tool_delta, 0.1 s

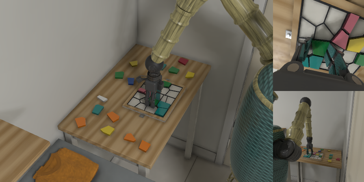R 73 1142 1225, -1 100 1, 47 0 88, 53. Base. Camera 1173, 0 66 75, 100 1 0

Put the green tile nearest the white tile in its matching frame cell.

R500500500500500500515 B500500500
